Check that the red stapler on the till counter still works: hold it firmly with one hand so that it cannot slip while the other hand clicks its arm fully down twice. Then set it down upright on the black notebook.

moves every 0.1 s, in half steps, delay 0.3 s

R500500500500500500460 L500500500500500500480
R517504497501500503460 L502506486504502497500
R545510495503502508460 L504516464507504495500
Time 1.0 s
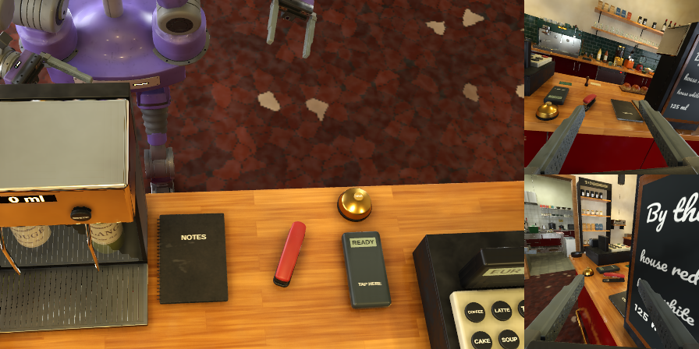C562 R437798449591507460460506409080e399763571 L545808496487507401407465510080e462763542

R571516492506504512460 L507528444511506492500
R586522488506504514460 L511536430515508487500
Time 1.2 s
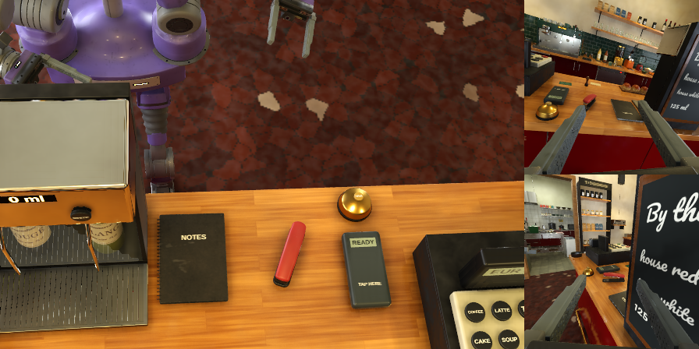C562 R438798449591508460460506409060e398763571 L546809494487508401406466510063e463762543

R592524484507504517469 L511538421516508485500
R594524481507504517500 L512538419518508486500
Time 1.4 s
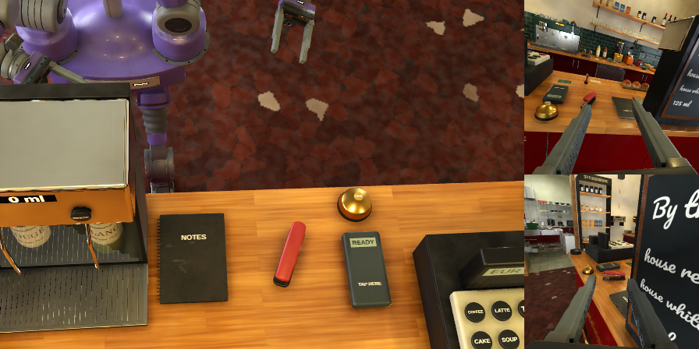C562 R446800448590513459458506409031e394763573 L546812488484512402406468511060e464762544

R594524476507504517500 L512538419518508486500
R593524473507506517500 L512540419518508486500
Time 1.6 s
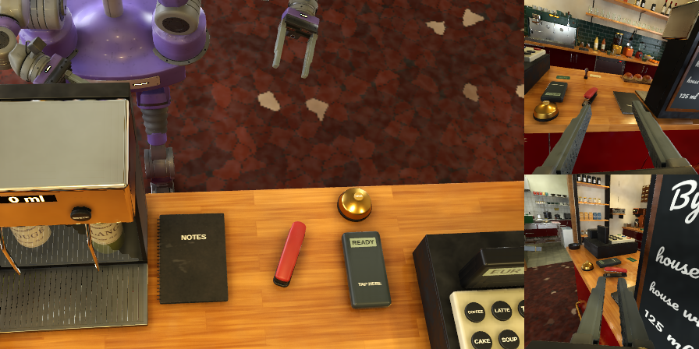C562 R456803446589519459457506410003e388763571 L548816480482519403405473513060e467761546

R592524471507506517500 L512540419518508486500
R591524468507504517500 L514538420516508485500
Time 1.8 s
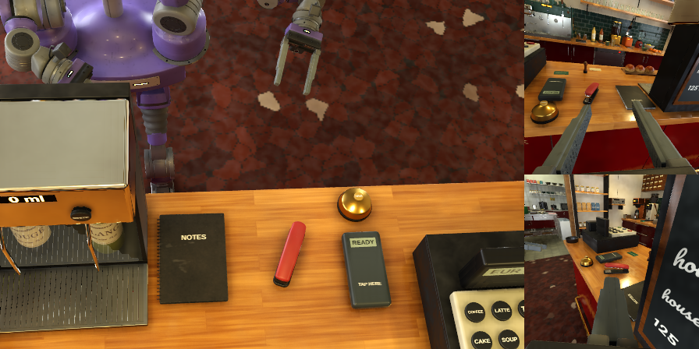C562 R466805444587526458455505411000e384762566 L549820471480526406404477514060e471761546

R590526465507504517500 L514538420516508485500
R590526461507504517500 L514540420518508486500
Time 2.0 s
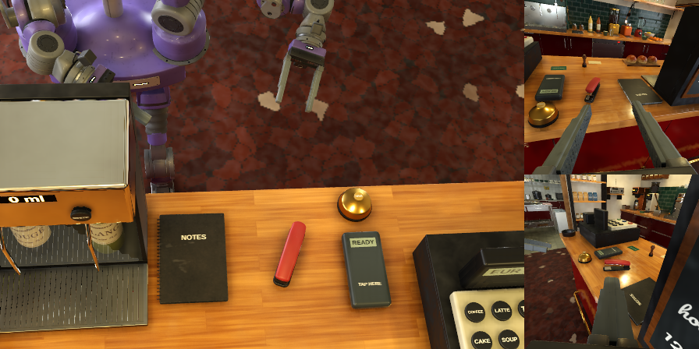C562 R477808441584533457453505412000e383761559 L550824462478534408403481516060e475760546

R587524457507504517500 L513540422518508486500
R583522456507506517500 L513538422516508485500
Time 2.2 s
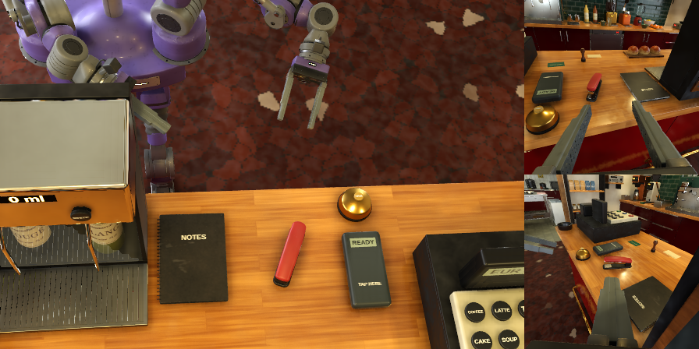C562 R487811437581539457452504413000e384760550 L552828453477540411403485519060e481761544

R582522453507506517500 L513538422516508485500
R581524450507504517500 L513538422518508486500
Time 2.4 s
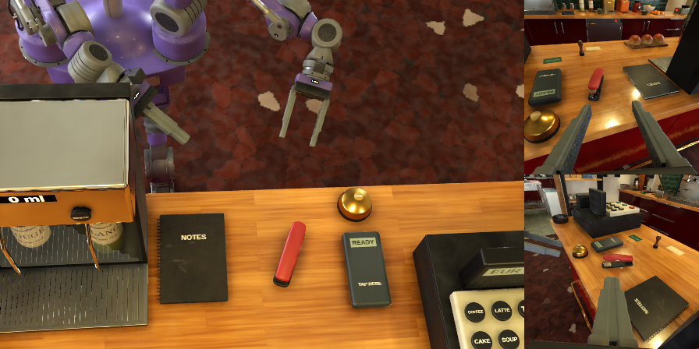C562 R496813432578546457450503413000e389760541 L553833444476547415403489521060e486761541

R578524449507504517500 L513536422518508486500
R574522447506504514500 L514536425515508487500
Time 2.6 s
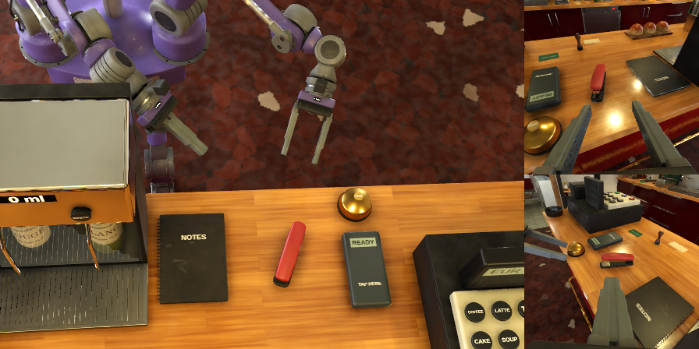C562 R506816427574552456448502415000e395761533 L554837435476554419403493524060e491763537

R562518454506504512500 L512530437512506488500
R546514464504502511500 L508522455509504491500
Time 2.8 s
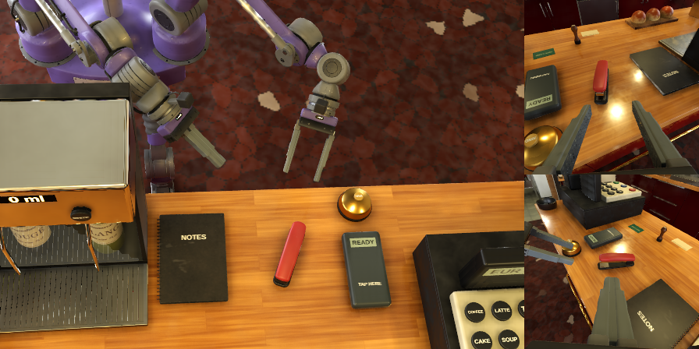C562 R514818421569558457446501416000e403764525 L556841426476560424404496527060e495765532

R527508482 L503512475504502495500
R510502494501502503500
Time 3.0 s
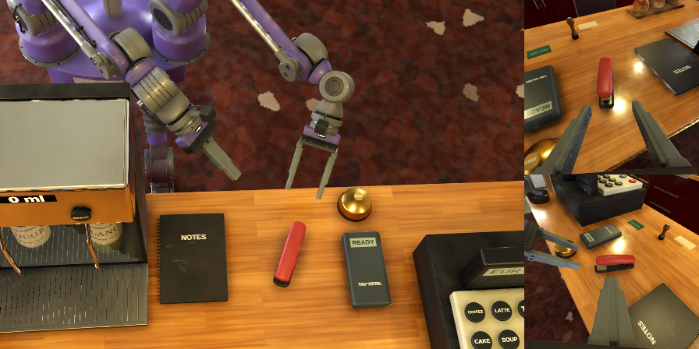C562 R522821416566562457445501416000e410768518 L557845419477565428404499529060e499767527

R500500500500502500500
L499498502500500500500
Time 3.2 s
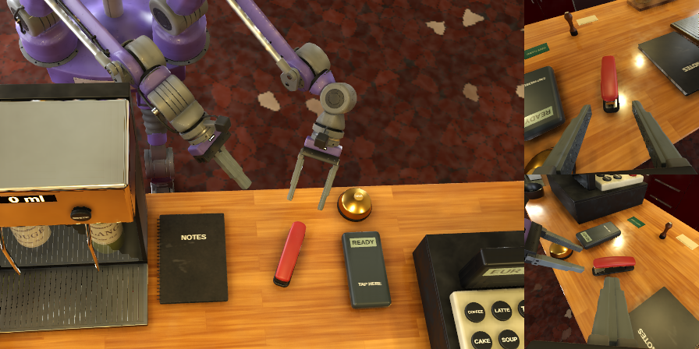C562 R525822414564564458445500416000e414770515 L558847416478567429405500530060e500768525

L500500500
L497510488
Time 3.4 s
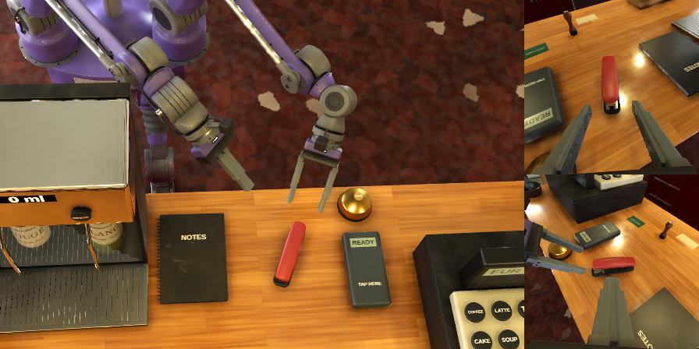C562 R525822414564564457444500417000e414770515 L558847416478567429405500530060e501768525

L491526472
L488540456
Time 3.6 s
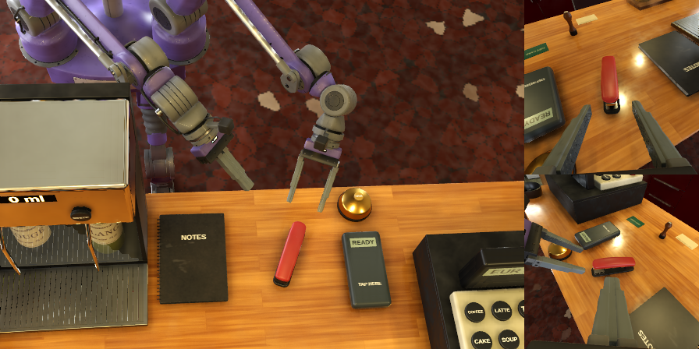C562 R525822414564564457444500417000e414770515 L558846416478567429405500530060e501768525

L484550446
L485552444
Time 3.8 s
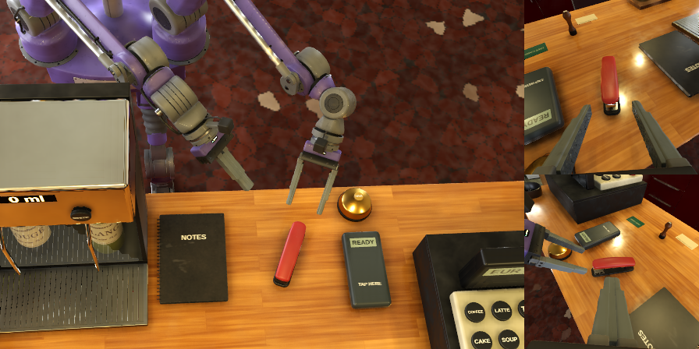C562 R525822414564564457444500417000e414770515 L557849413477567429405500530060e502769523

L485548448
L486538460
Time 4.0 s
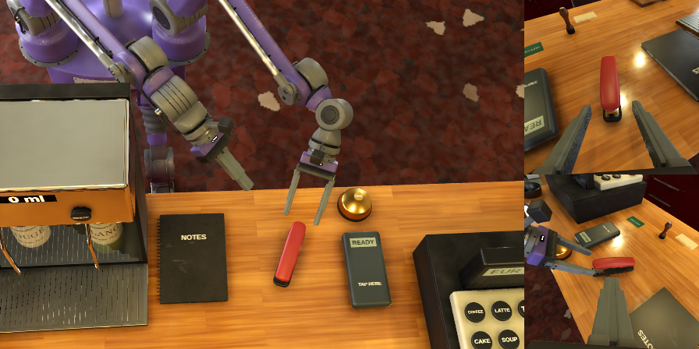C562 R525822414564564457444500417000e414770515 L555855407477567429405500530060e504772519

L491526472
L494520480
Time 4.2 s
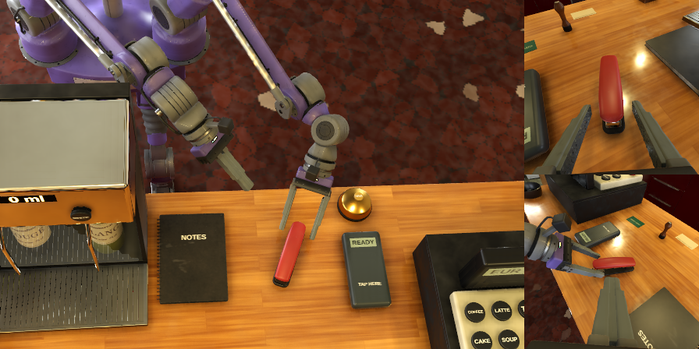C562 R525822414564564457444500417000e414770515 L554860401477567429405500530060e506775515

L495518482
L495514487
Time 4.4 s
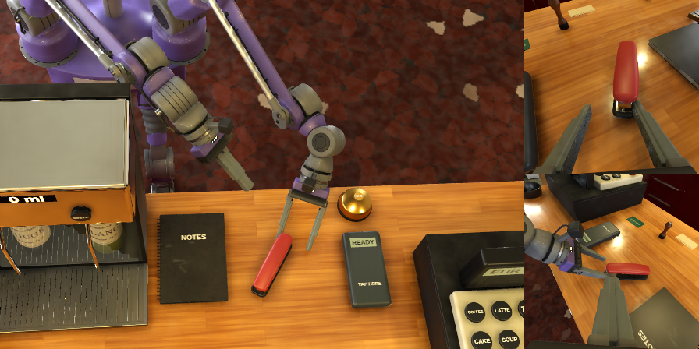C562 R525822414564564457444500417000e414770515 L553863398477567429405500530060e507777512

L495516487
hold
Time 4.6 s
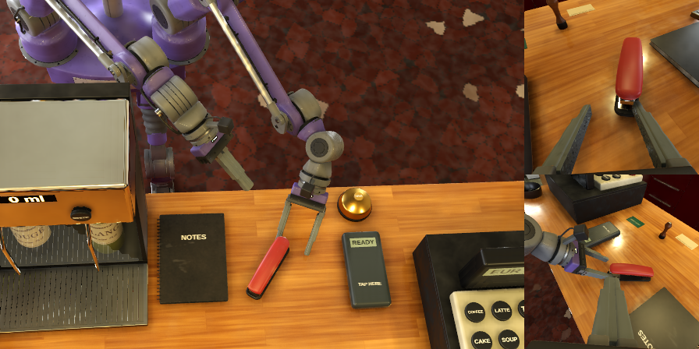C562 R525821414564564457444500417000e414770515 L552864397477567429405499530060e508778511

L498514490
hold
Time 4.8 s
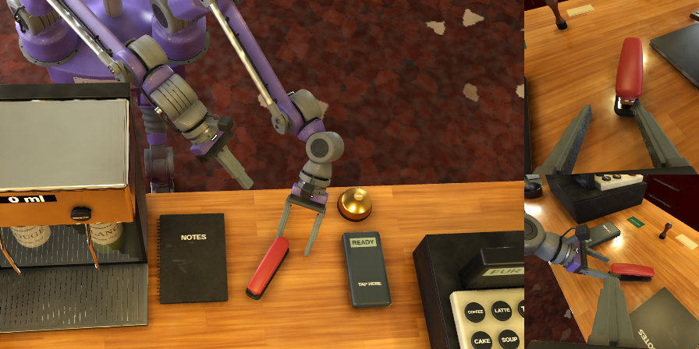C562 R525821414564564457444500417000e414770515 L552864396476567429405499530060e508778511

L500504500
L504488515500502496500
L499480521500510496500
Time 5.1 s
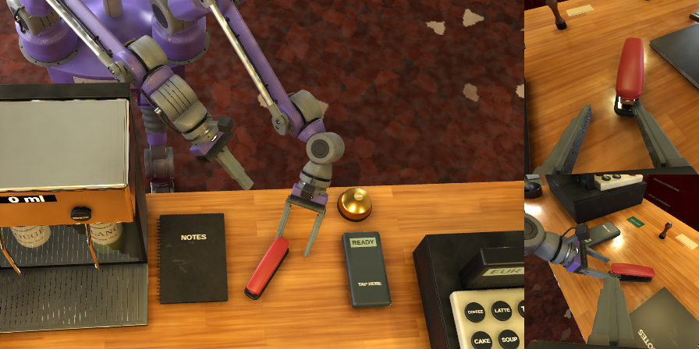C562 R525822414564564457444500417000e414770515 L552864396476567429405498531060e508778511

L486482520501518498500
L472494498501524498500
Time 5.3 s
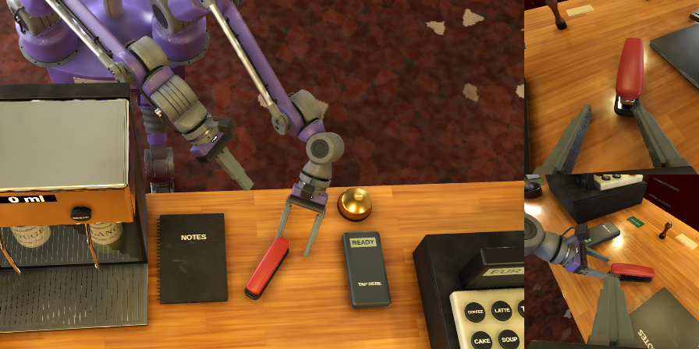C562 R525822413564564457444500417000e414770515 L552863397476567429405499531060e507777512

L464504474500524500500
L460512454500518500500
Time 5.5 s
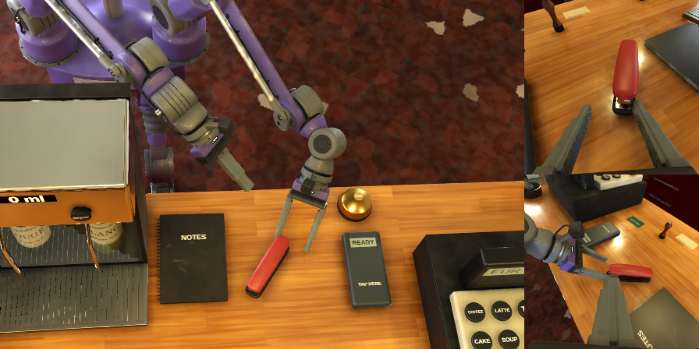C562 R525822414564564457444500417000e414770515 L551861400472567431407500537060e507777513

L460514445500512500500
L466514450500508500500
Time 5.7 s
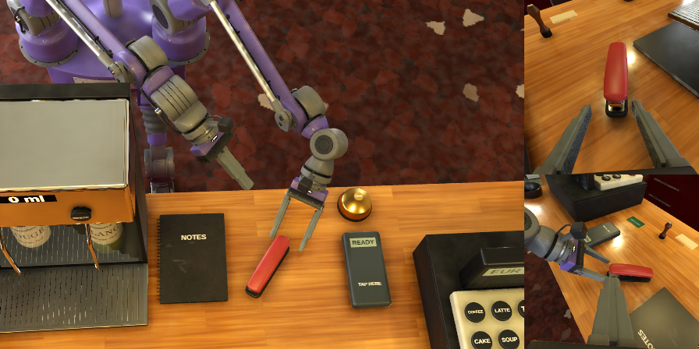C562 R525822414564564457444500417000e414770515 L547861397466567434411500546060e508779511

L479518465
L489514481
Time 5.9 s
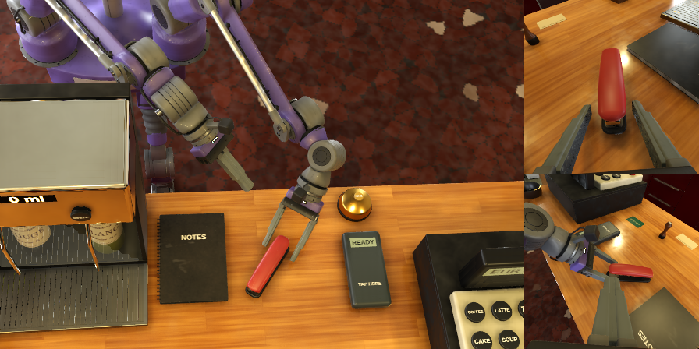C562 R525822414564564457444500417000e414770515 L543863392463567436413500549060e508780509

hold
hold
